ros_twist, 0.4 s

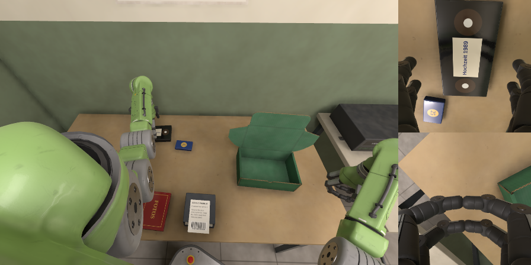R 560 -268 152, 0 0 -100, 8 100 0, 0, tips 18 -8 128, 18 5 127, -18 6 129, -18 -6 128. L 512 570 80, -1 -1 -100, 83 55 -1, 126, tips 18 74 147, 18 -74 146, -18 -74 146, -18 74 147. Base. Camera 100 41 778, 55 32 -77, 51 -86 0

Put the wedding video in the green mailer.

right_twist: {linear: {x: 0.000, y: 0.000, z: 0.000}, angular: {x: 0.00, y: 0.00, z: 0.00}}
right_gripper: {position: 0.000}
right_thumb: {thumb_x: 0.001, thumb_y: -0.004, thumb_z: 0.002}
right_index: {index_x: 0.000, index_y: 0.005, index_z: 0.004}
right_middle: {middle_x: 0.000, middle_y: 0.006, middle_z: 0.003}
right_ring: {ring_x: 0.000, ring_y: -0.006, ring_z: 0.003}
left_twist: {linear: {x: -0.003, y: 0.005, z: -0.035}, angular: {x: 0.02, y: -0.01, z: 0.00}}
left_gripper: {position: 0.126}
left_thumb: {thumb_x: 0.000, thumb_y: 0.000, thumb_z: 0.000}
left_index: {index_x: 0.000, index_y: 0.000, index_z: 0.000}
left_middle: {middle_x: 0.000, middle_y: 0.000, middle_z: 0.000}
left_ring: {ring_x: 0.000, ring_y: 0.000, ring_z: 0.000}
cmd_vel: {linear: {x: 0.000, y: 0.000}, angular: {z: 0.000}}
